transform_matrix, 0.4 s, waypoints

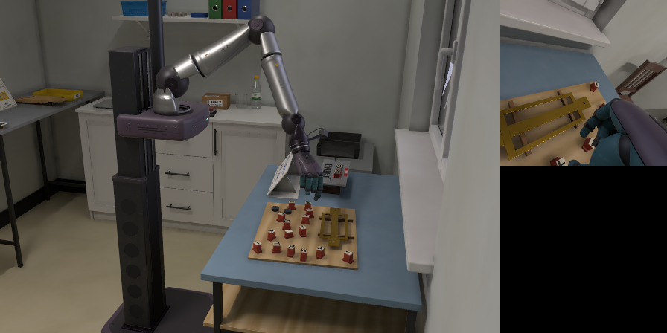R 583 -143 113, 0 0 -100, 61 -79 0, 20, tips 15 22 124, 16 71 125, 7 43 74, -10 40 66, -21 39 59. Base. Camera 750 -1660 750, -22 91 -34, 97 24 1
matrix: 0.793 0.609 0.003 0.583 0.609 -0.793 0.000 -0.143 0.002 0.002 -1.000 0.113; gripper: 0.020; thumb: 0.015 0.022 0.124; index: 0.016 0.071 0.125; middle: 0.007 0.043 0.074; ring: -0.010 0.040 0.066; little: -0.021 0.039 0.059
base: 0.000 0.000 0.000

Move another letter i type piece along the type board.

matrix: 0.894 0.449 0.000 0.571 0.449 -0.894 0.004 -0.227 0.002 -0.003 -1.000 0.066; index: 0.016 0.072 0.125; middle: 0.007 0.044 0.073
